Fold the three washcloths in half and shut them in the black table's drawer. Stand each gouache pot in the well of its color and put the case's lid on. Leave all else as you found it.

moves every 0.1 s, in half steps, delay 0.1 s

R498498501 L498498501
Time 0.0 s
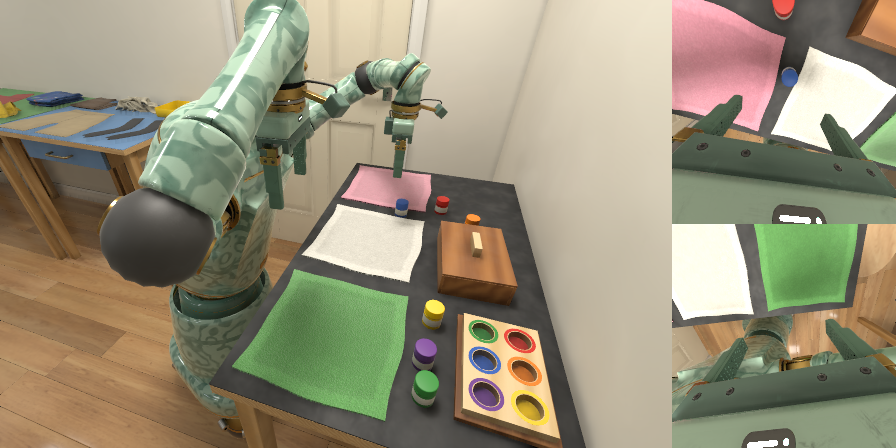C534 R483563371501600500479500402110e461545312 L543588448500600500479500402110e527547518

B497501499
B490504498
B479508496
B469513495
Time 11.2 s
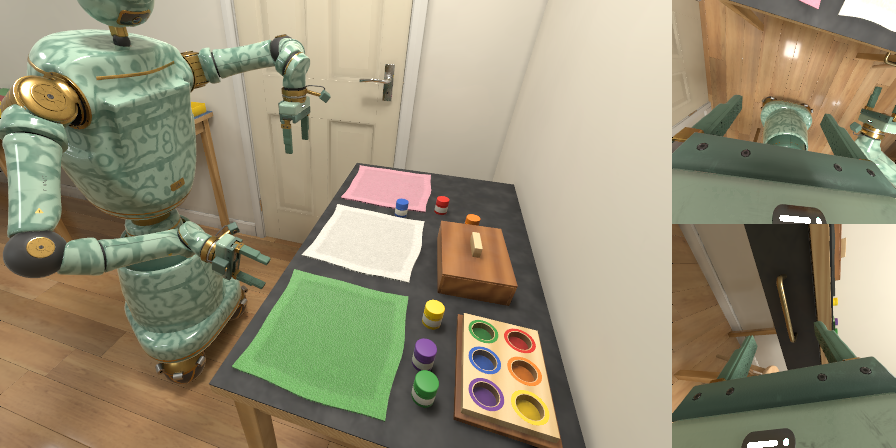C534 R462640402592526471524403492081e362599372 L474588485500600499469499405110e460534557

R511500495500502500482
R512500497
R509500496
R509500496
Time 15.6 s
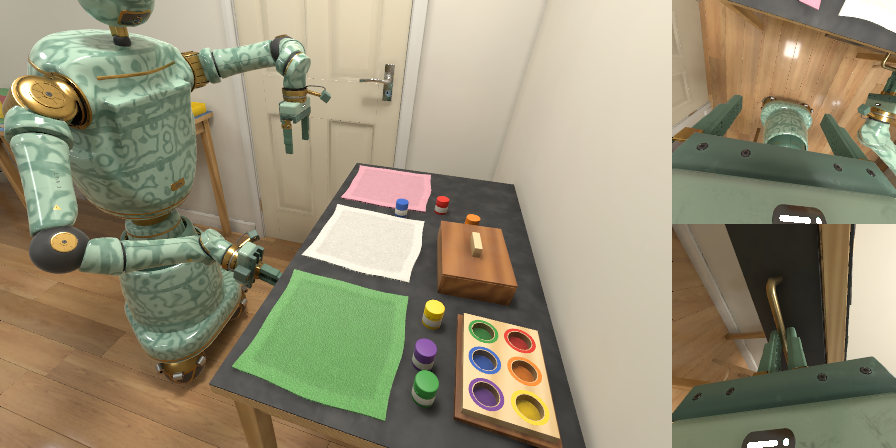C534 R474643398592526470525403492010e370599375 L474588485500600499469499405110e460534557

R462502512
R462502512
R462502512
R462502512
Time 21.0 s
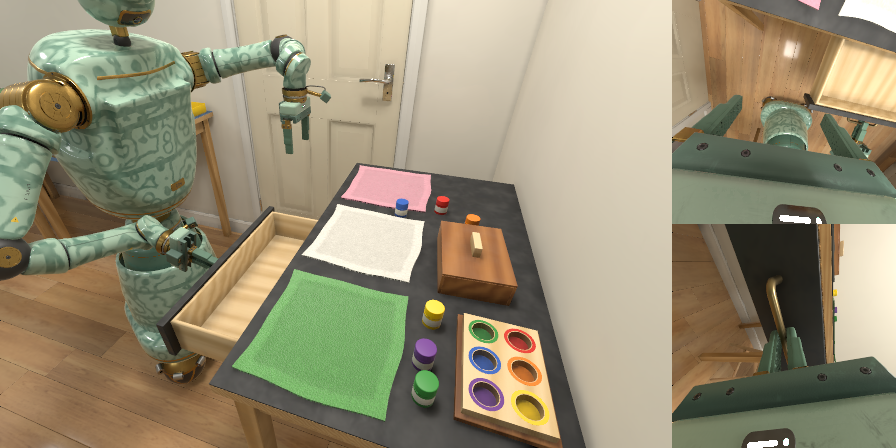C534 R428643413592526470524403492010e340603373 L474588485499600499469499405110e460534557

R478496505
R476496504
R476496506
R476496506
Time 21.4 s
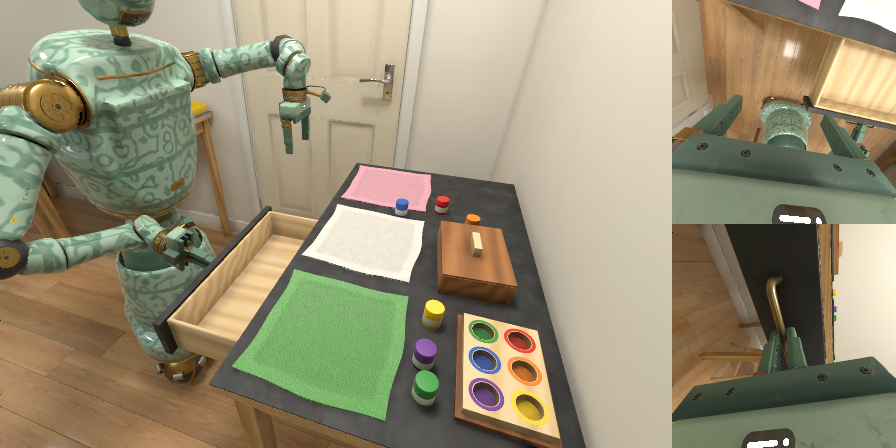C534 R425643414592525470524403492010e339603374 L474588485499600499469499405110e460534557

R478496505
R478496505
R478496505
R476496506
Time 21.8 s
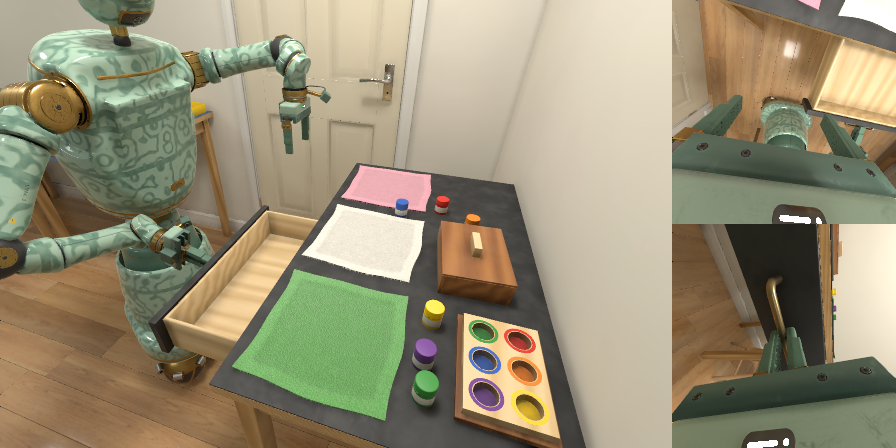C534 R423643415592525469524403492010e337603374 L474588485499600499469499405110e460534557

R476496506
R476496506
R478496505
R478496505
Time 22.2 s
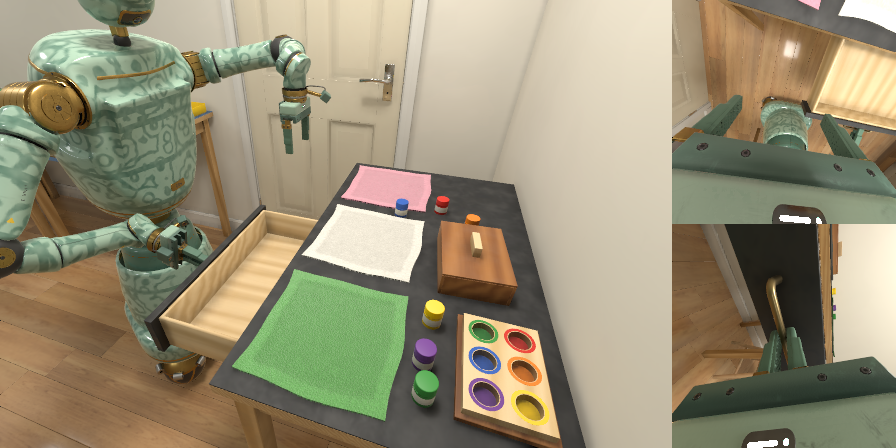C534 R421643416592525469524403492010e336603374 L474588485499600499469499405110e460534557

R478496505
R476496506
R476496506
R476496506
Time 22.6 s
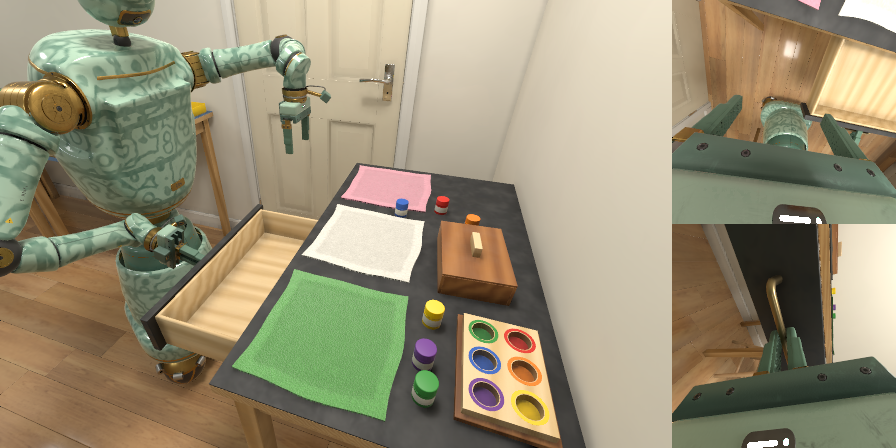C534 R418643416592525469524403492010e334603374 L474588485499600499469499405110e460534557

R478496505
R478496505
R476496506499502498500
R476496506
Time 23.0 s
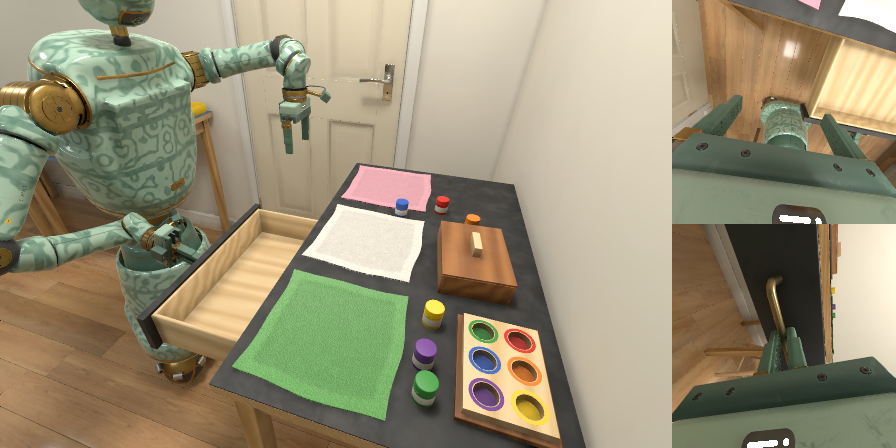C534 R416644417592525469524403492010e333603375 L474588485499600499469499405110e460534557

R476496506
R478496505500502500500
R476496506
R476496506
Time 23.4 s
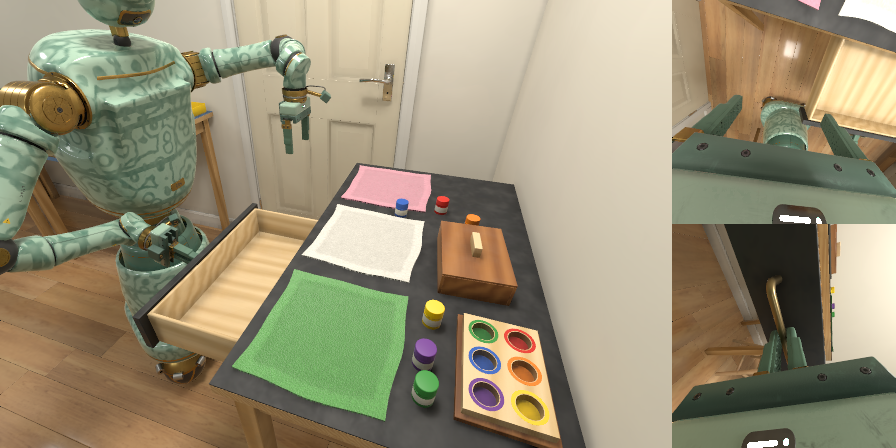C534 R414644418592525469524403492010e332603375 L474588485499600499469499405110e460534557

R476496506
R478496505
R478496505
R476496506
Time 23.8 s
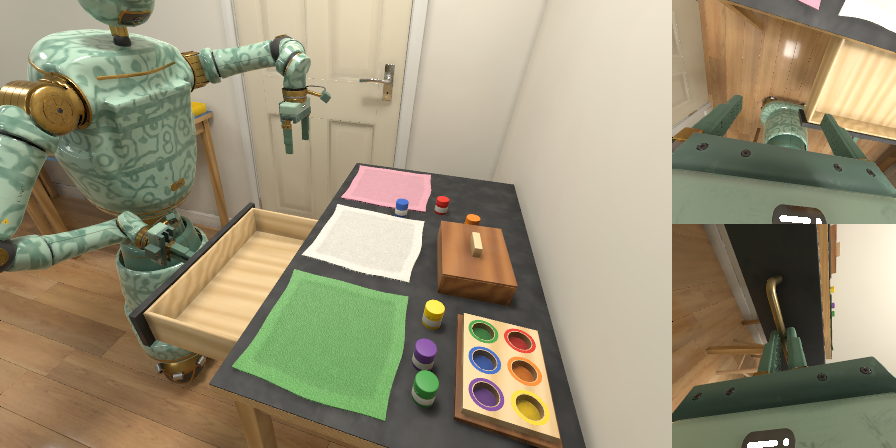C534 R411644419592525469524403492010e330603375 L474588485499600499469499405110e460534557

R476496506
R476496506
R478496505
R478496505
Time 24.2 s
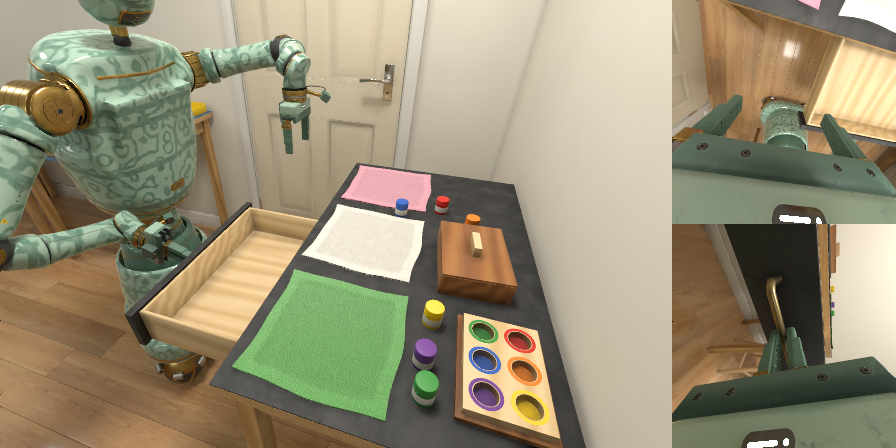C534 R409644420592525469524403492010e329603376 L474588485499600499469499405110e460534557

R478496505
R476496506
R476496506499502498500
R476496506
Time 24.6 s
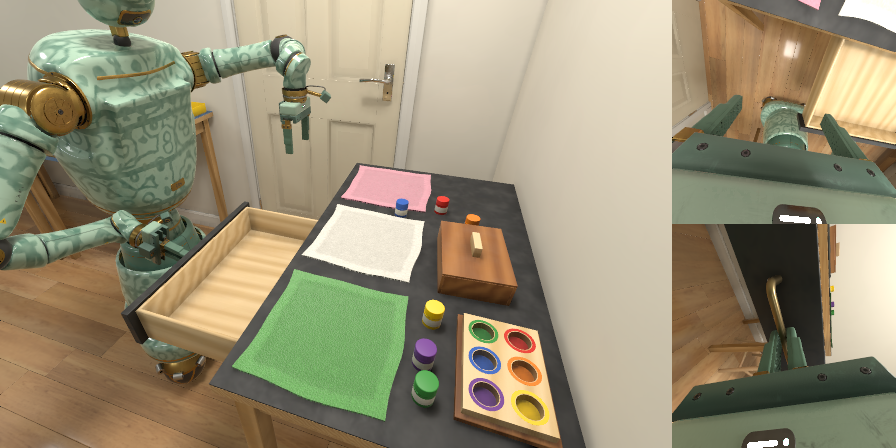C534 R406644420592525469523403492010e327603376 L474588485499600499469499405110e460534557

R478496505
R478496505500502500500
R476496506
R476496506
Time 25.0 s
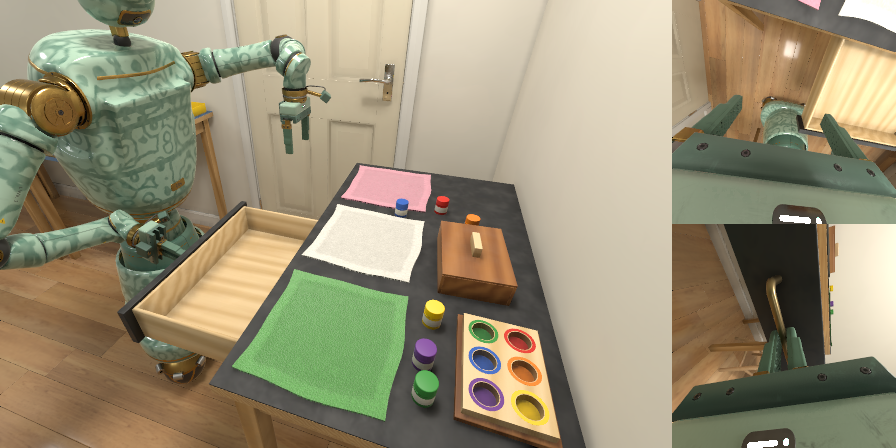C534 R404644421592524469523403492010e326603377 L474588485499600499469499405110e460534557

R479496507
hold
hold
R488496503
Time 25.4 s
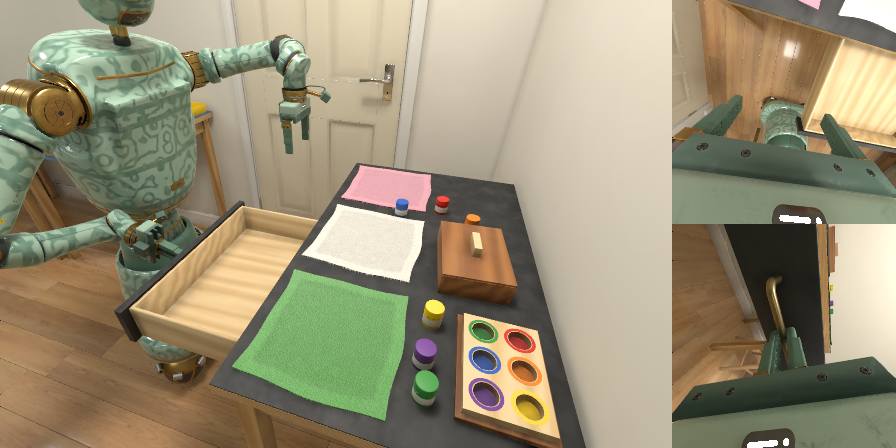C534 R403644422592524468523403492010e325603377 L474588485499600499469499405110e460534557

hold
R498498501500500500500
hold
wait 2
R498498501500500500525
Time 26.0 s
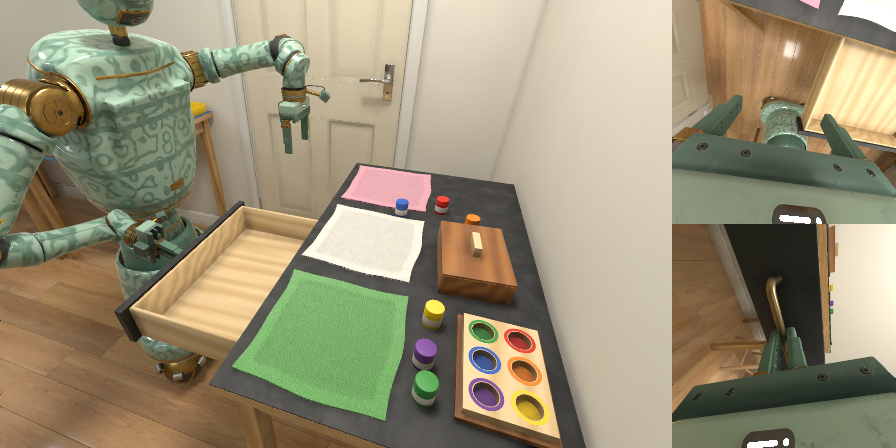C534 R403644422592525469523403492010e325603377 L474588485500600499469499405110e460534557

hold
hold
hold
hold
R492498501
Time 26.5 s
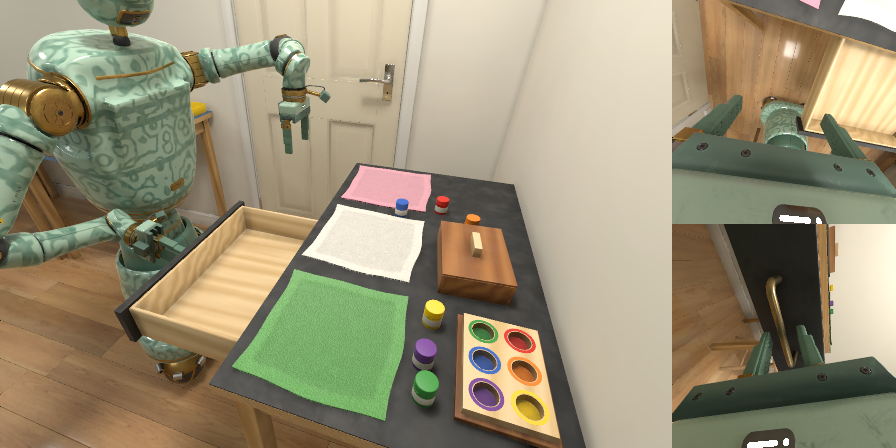C534 R403644422592525469523403492035e325603377 L474588485500600499469499405110e460534557

R481494506500502500500
R472492510
R468490511
R466490512
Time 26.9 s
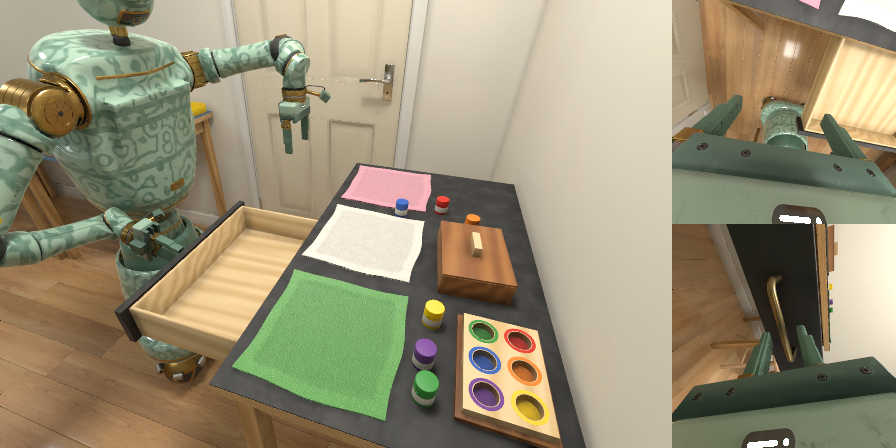C534 R399643423591525468523403492035e323602378 L474588485500600499469499405110e460534557

R464490513
R472492510
hold
hold
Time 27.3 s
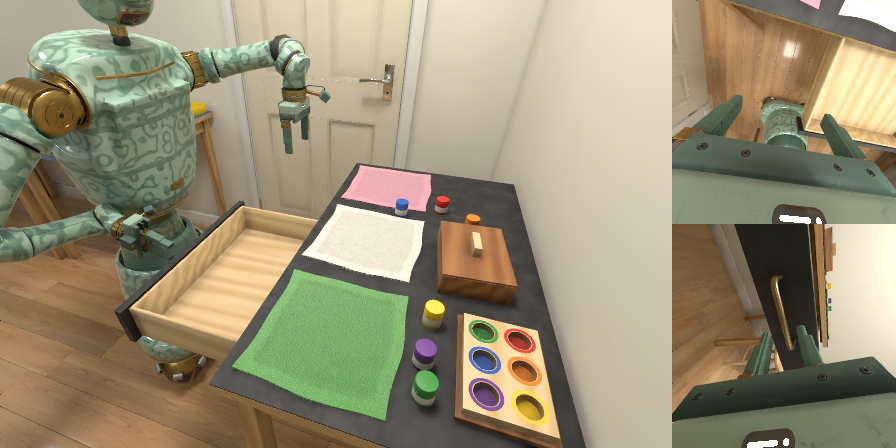C534 R392641425591525468523403492035e319601379 L474588485500600499469499405110e460534557

hold
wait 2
R500502500
hold
hold
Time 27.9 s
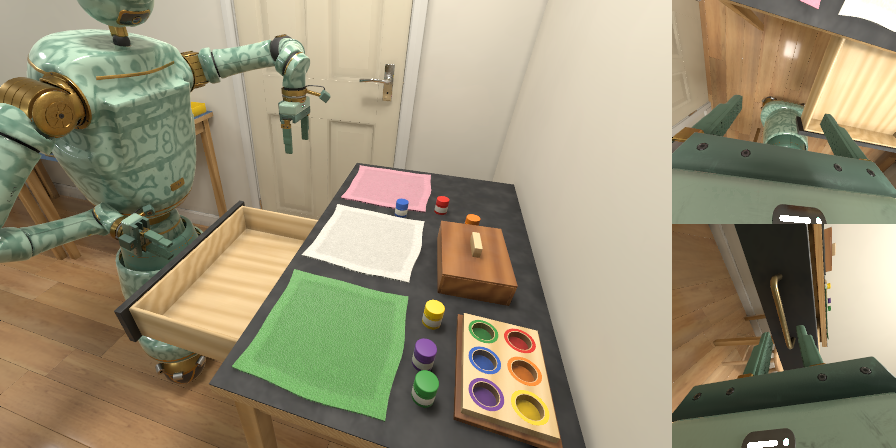C534 R392641425591525468523403492035e319601379 L474588485500600499469499405110e460534557

R499498498
R497492488504494498500 L502502499500506500500
R494484474507488497500 L507504495500512500495
R493474462512480497500 L511508491500518500500
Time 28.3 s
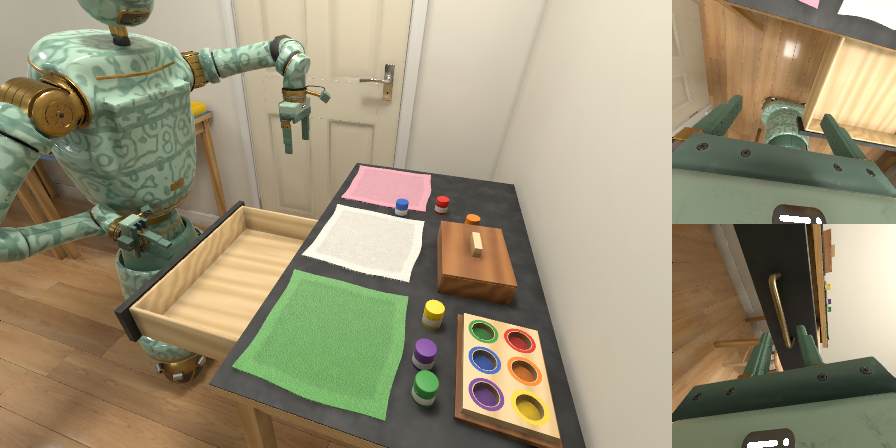C534 R392640423592525471523403491035e319600377 L474589485500600499467499406107e460534556

R490468454514476496500 L513510490500522500497
R491464452516474496500 L513510490500526500500
R492462454516472496500 L513508490500526500497
R497458456514474498500 L513508490502524499500
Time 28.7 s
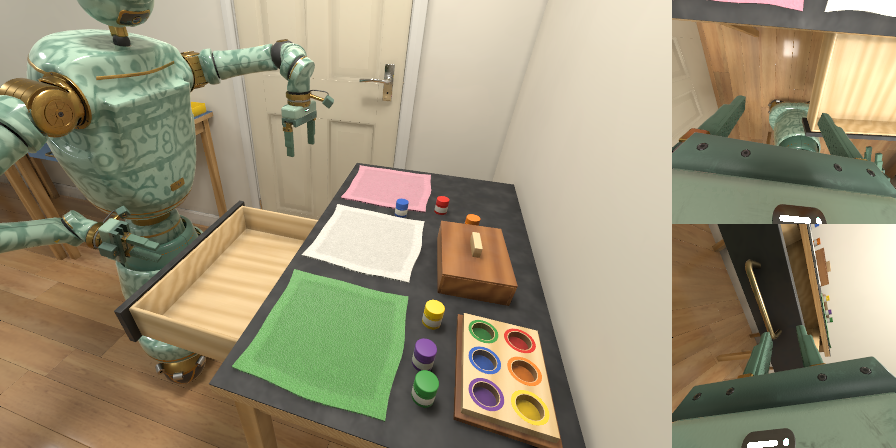C534 R390634414596525490523404485035e320582363 L477591483499600499451499413099e460537554

R499454455513478499500 L514508492502522499497
R509448453513480499500 L514508492500522500500
R519446451513480501500 L511508491500522500497
R530448453512480502500 L511508491499522498500
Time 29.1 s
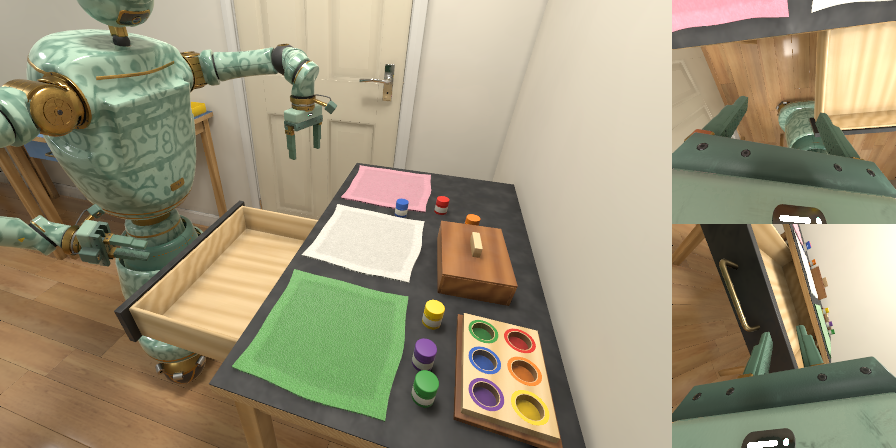C534 R391622403596525510526406479035e323552354 L480593480499600500436500423093e461540550

R537454459512480502500 L511508491499522498497
R542468472510484504500 L512508493500520500500
R547482483508488508500 L512508493500520500500
R556492488504492514500 L511508491500520500500
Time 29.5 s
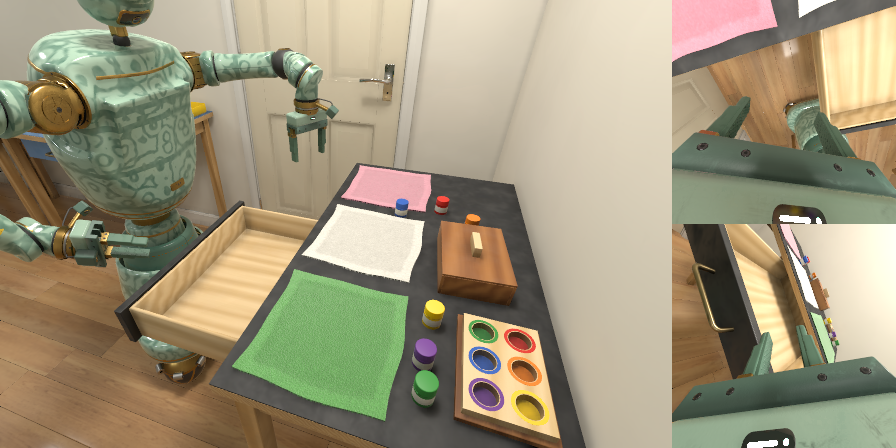C534 R400615396593527523533409476035e324539354 L483595479500600500425500434090e462543548

R563500491501496517500 L511506491500520500495
R569502495500498520500 L512506493500520500500
R573502498500498520500 L510508494500520500500
R571502499500498520500 L510508494500520500500
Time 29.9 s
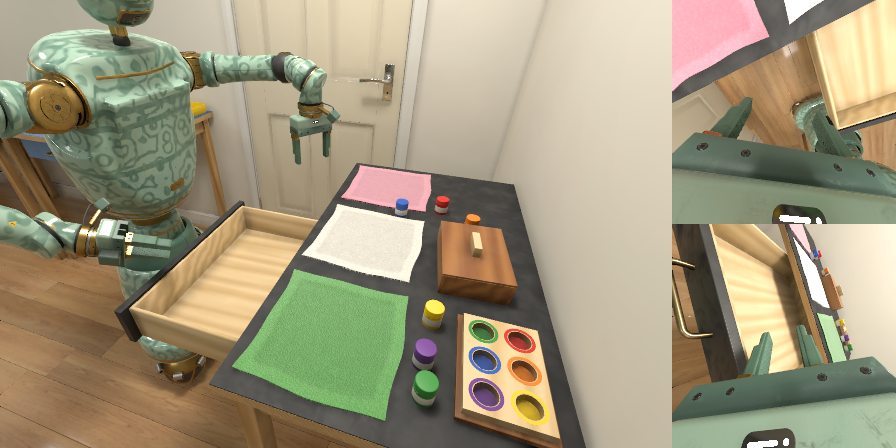C534 R415615394588539526545414477035e325541354 L485596477499600500416500446085e462546545

R567504500500500520500 L510506494499518498495
R551502503499500518500 L508504492499514498500
R533500506499500513500 L505504496500510500500
R524500505499502513500 L505502496500510500500
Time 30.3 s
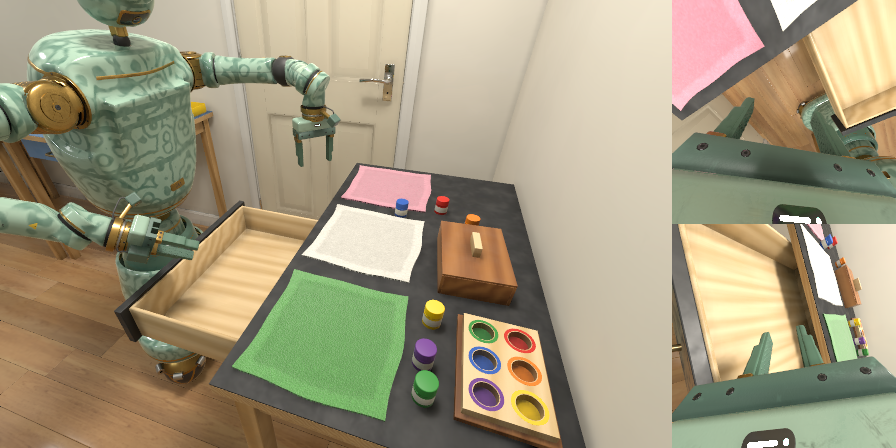C534 R426615395583549526555420477035e327548353 L487598475500600500410500455080e462548543

R524500505496504512500 L505502496500510500500
R526500506497504514500 L505504496500510500497
R531500511496502517500 L506504498500510500500
R536500518496502521500 L507504495500514500500
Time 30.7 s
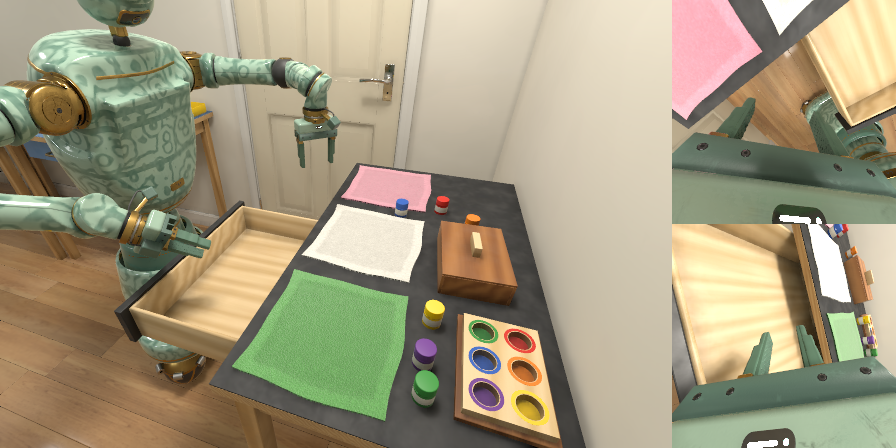C534 R432615396580556523560424476035e328554353 L488598475500600500408500461077e462548542

R540498524497502523500 L508506492500516500497
R547496530496504528500 L510508492500518500500
R555492533494504528500 L512508493500520500497
R556492531493506529500 L514508492500522500500
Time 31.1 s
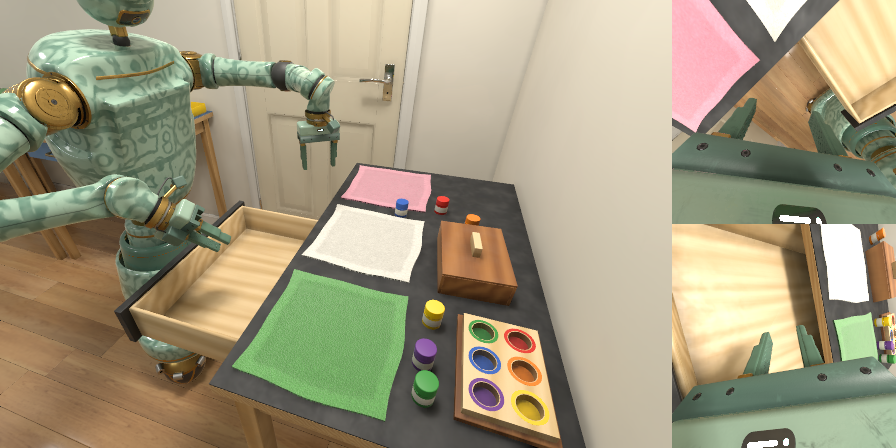C534 R441614401569569520572435477035e337571355 L490600473499600500404500473071e462550540

R557492528493506531500 L513508490500522500500
R556490526493506529500 L511508491500522500500
R558488526493506529500 L512506493499522498495
R558490524493506529500 L512506493499520498500
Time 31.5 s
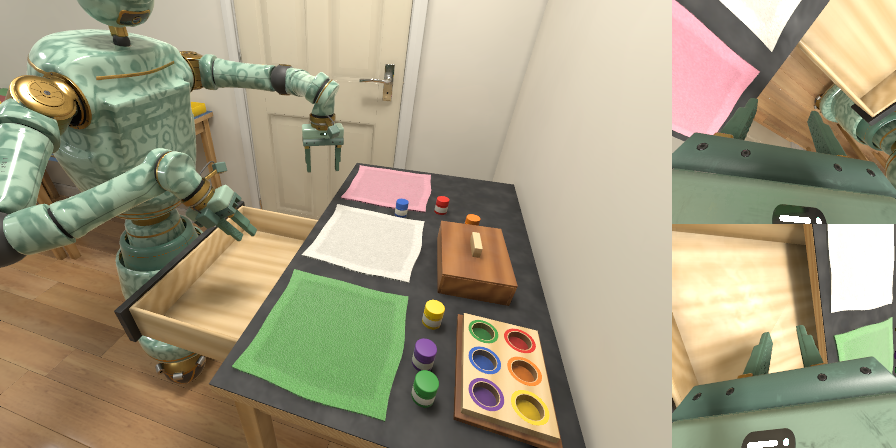C534 R455612408551585514585453476035e368583362 L494602471500600500400500491066e461553535

R556490525494506528500 L511508491500520500497
R556488525494506526500 L511510491500522500500
R556488525492506527507 L511508491500522500497
R557488528493506529500 L512506493500522500500
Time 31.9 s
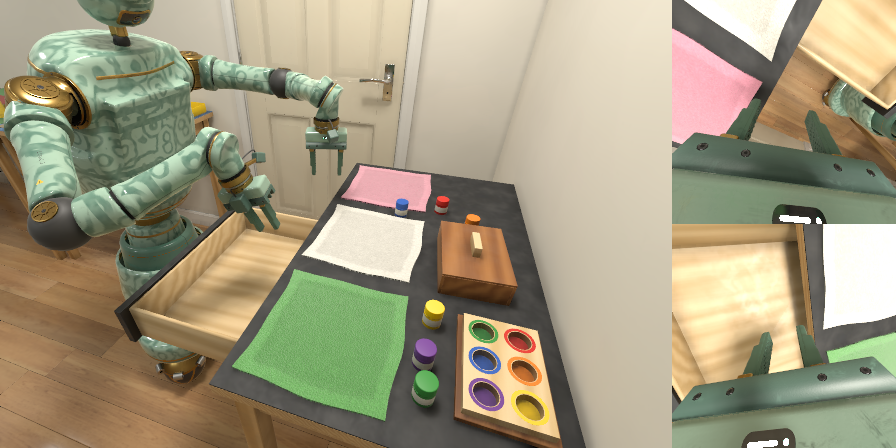C534 R467610413533594508592470474041e390578371 L496604469499600500400499506060e461555532

R557488528494506528506 L512506493500520500497
R556488526494506526500 L511508491499520498500
R554486525493506525504 L509508490499520498500
R549488523495504524500 L510506494500518500500
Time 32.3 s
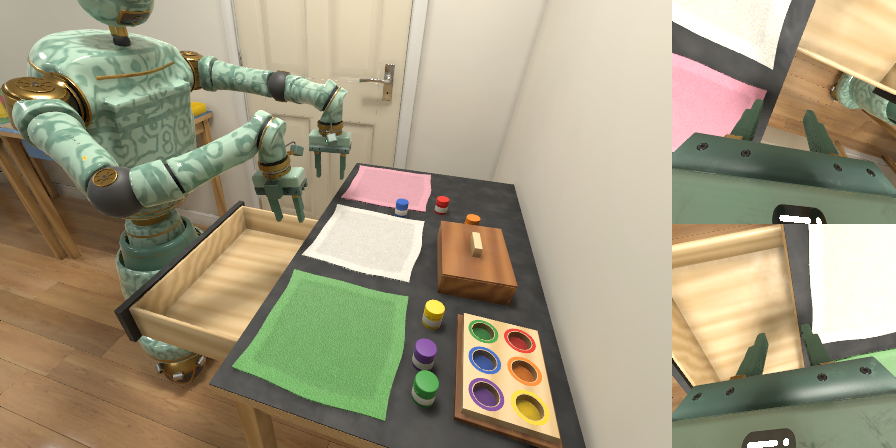C534 R478608419515599503595486472051e404571382 L499605467500600500402500520057e460556529

R541490520495504519500 L508504494500516500497
R530492516497504514500 L507502495500512500500
R519494509498502510500 L503500497499508498500
R508498503
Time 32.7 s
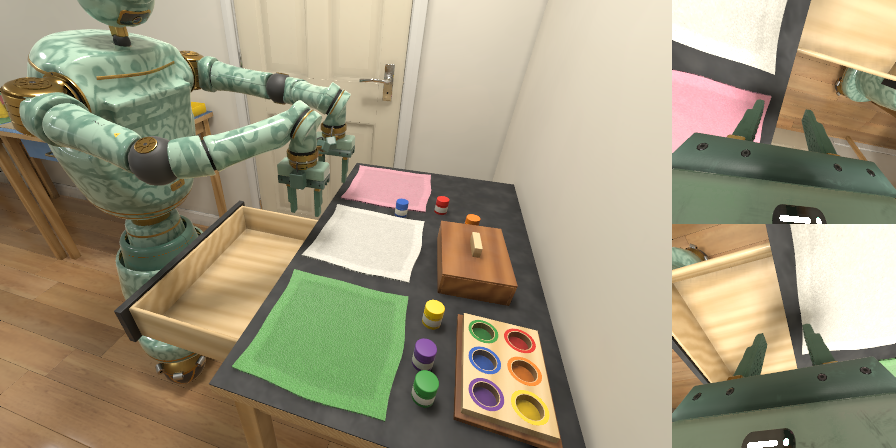C534 R486606423501600501595499469051e416563397 L501606466500600500405500530054e459557525

R503500501500500500503
hold
hold
hold
hold
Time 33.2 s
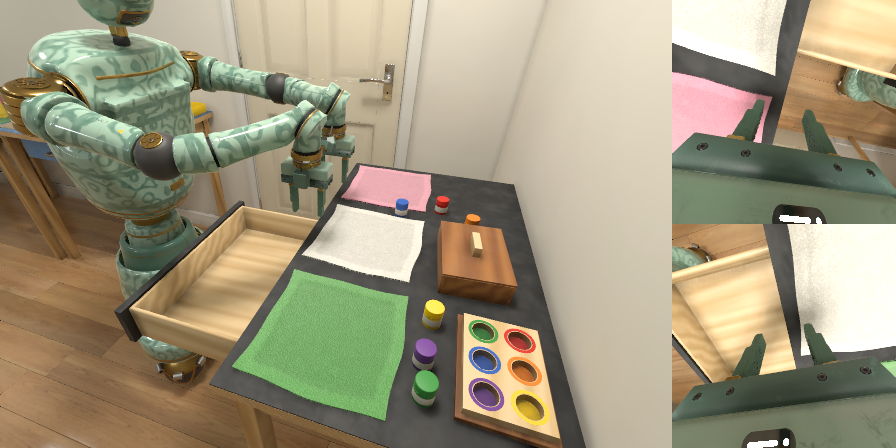C534 R487606423500600500595500469054e418562400 L501606466500600500405500531054e459557525

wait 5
B502499500
B504498500
B506498500
B507497500
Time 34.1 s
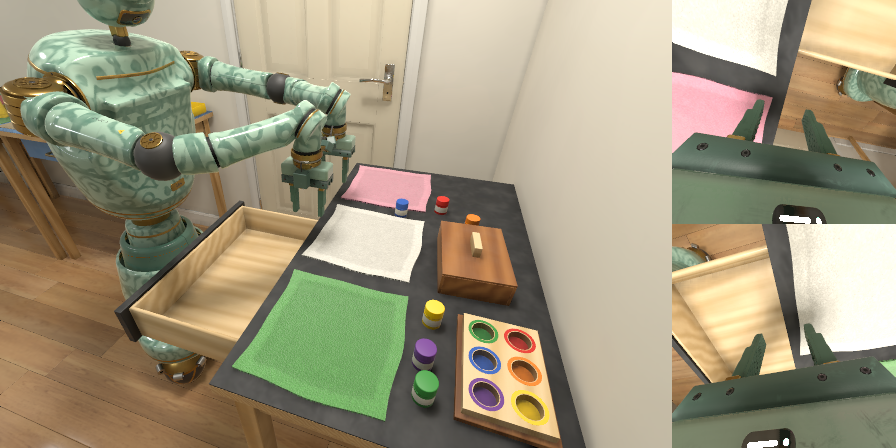C534 R488606422500600500595500469054e419562399 L502606465500600500405500531054e460557524

L498498501 B509496500
B511495500
B514494499
B515494499
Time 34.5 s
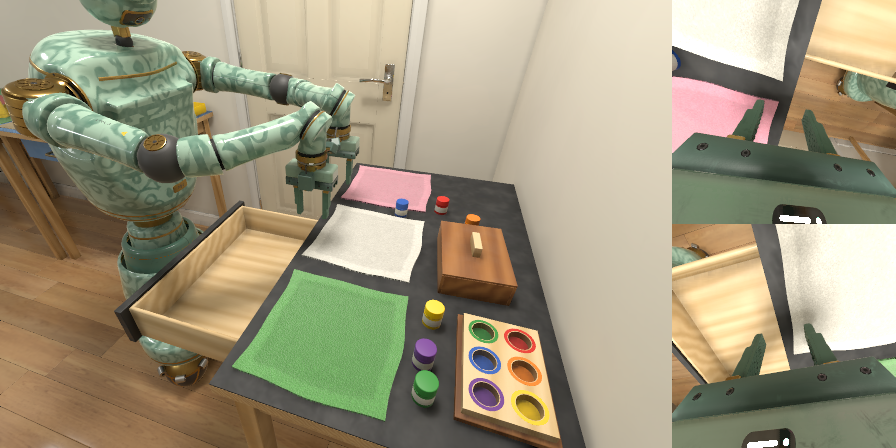C534 R490606420500600500595500469054e422562397 L504606463500600500405500531054e463557522

B516493500
B517493500
B518492500
B519492499
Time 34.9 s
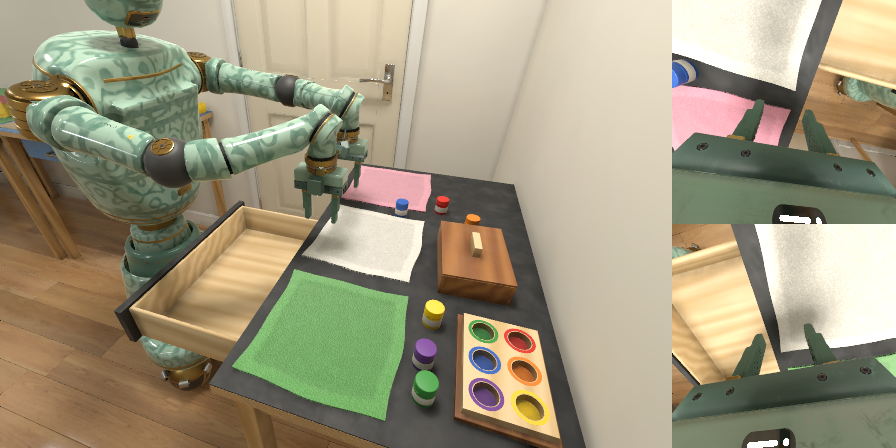C534 R496606415500600500595500469054e427562392 L510606458500600500405500531054e468557517

B519492500
B519492500
B519492500
B519492499
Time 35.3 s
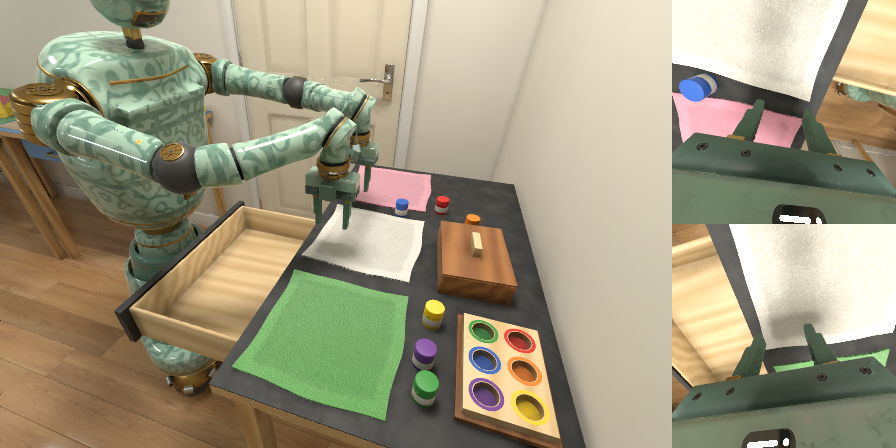C534 R502606409500600500595500469054e433562386 L516606452500600500405500531054e475557512

B518492499
B518492499
B517493500
B515494500
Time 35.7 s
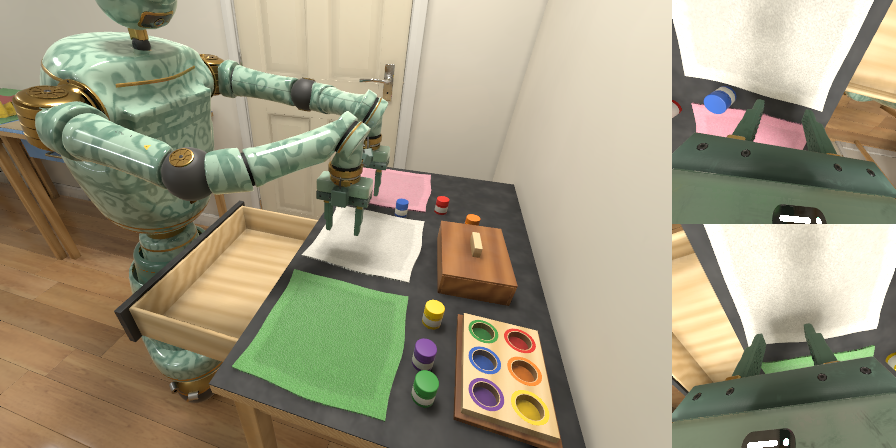C534 R509606402500600500595500469054e441562379 L523606445500600500405500531054e483557504

B513494500
B512495500
B511496500
B509496500
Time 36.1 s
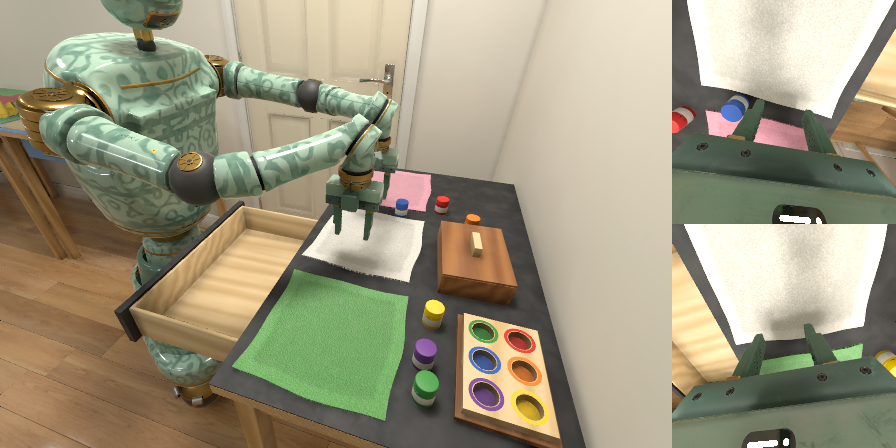C534 R513606399500600500595500469054e444562376 L527606442500600500405500531054e486557501

B507497500
B504498500
B502499499
hold
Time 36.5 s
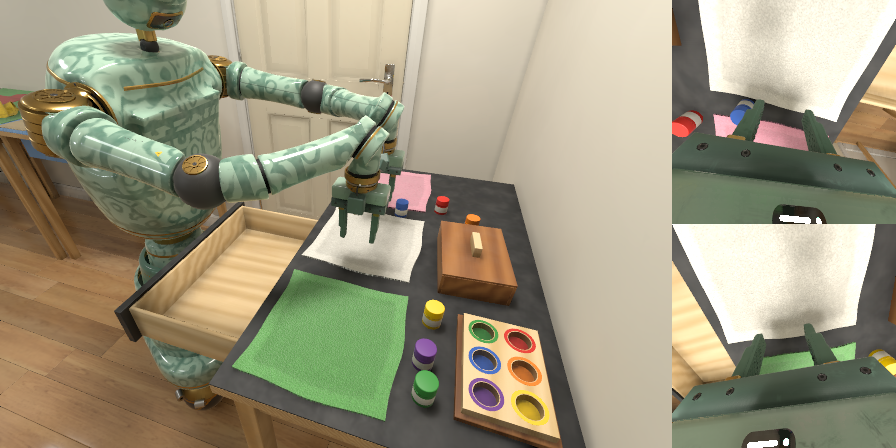C534 R516606396500600501595500469054e447562374 L530606439500600500405500531054e489557499

hold
hold
R498500501 L498500501
R500506500 L500506500
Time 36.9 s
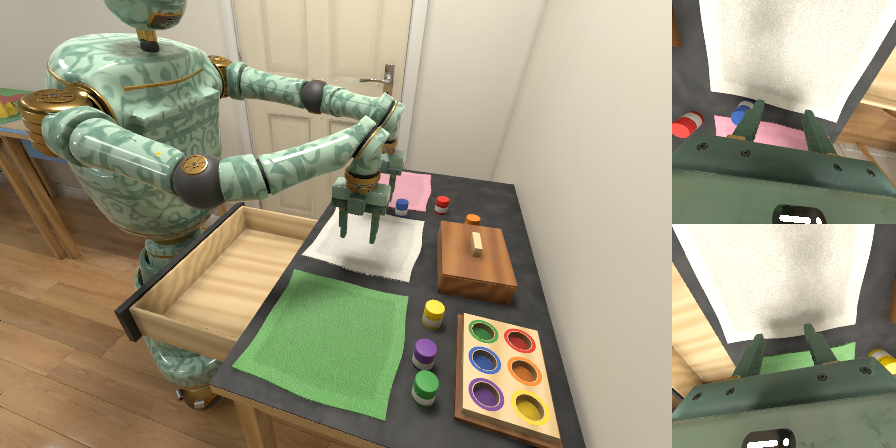C534 R516606396500600500595500469054e447562374 L530606439500600500405500531054e489557499

R499514498 L499514498
R499524498 L500524496
R501530497500502500500 L500530496500502500500
R501534497 L500534496
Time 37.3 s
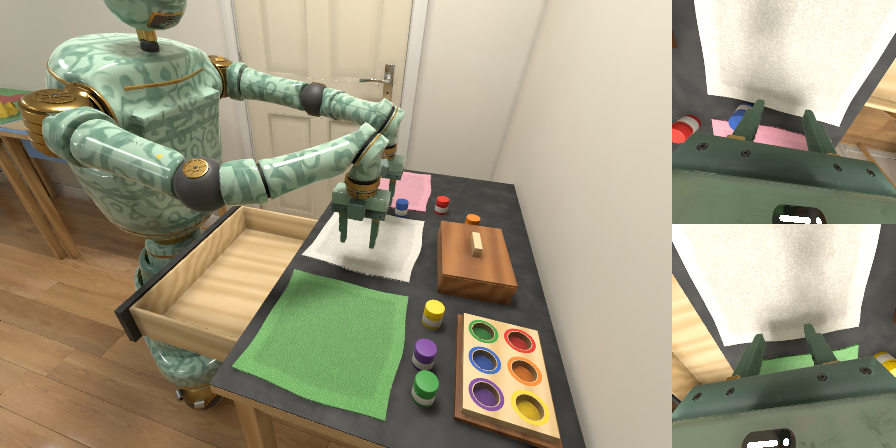C534 R516610396500600500595500469054e447564374 L530610439500600500405500531054e488559498

R502534499 L501534497
R501534497 L501534497
R501534497 L500530496500502500500
R499526498 L500524496
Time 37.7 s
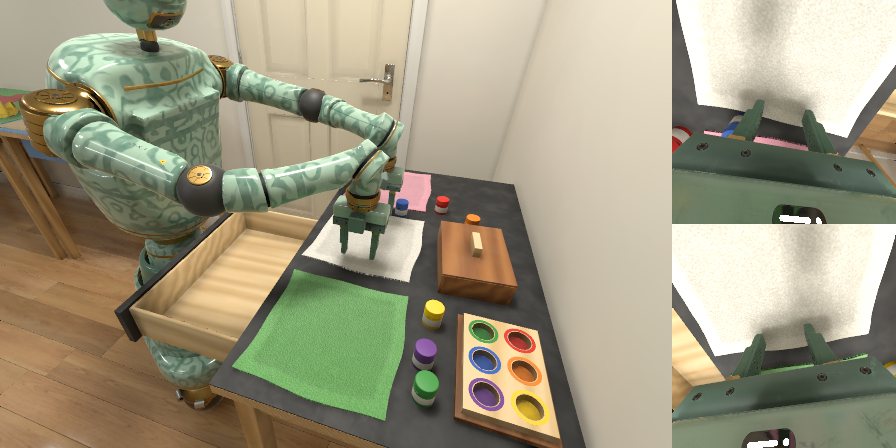C534 R517617395500600500595500468054e446567376 L531618438500600500405500532054e487562496

R500516500 L499516498
L500506500
R498502501498502501500
hold
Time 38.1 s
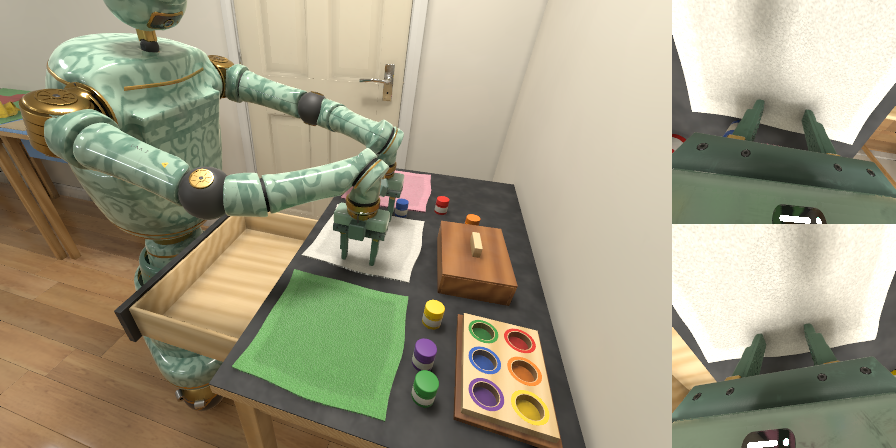C534 R517621395500600500595500468054e446569377 L531621437500600500405500533054e486564495

R498498501500500500497
R498498501500500500509
hold
R500500500500500500500
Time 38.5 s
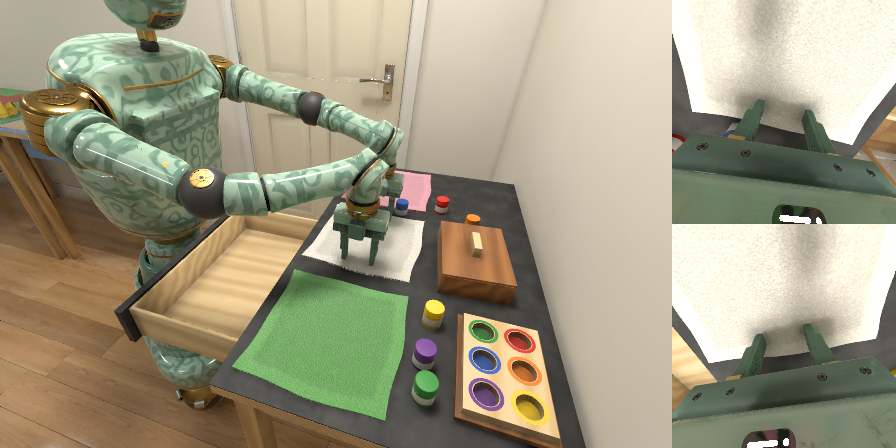C534 R517621395500600500595500467054e446569377 L531621437500600500405500533054e486564495

R500502500 L498502501
R498504501 L498504501
R498504501 L498506501
R498506501 L500506500
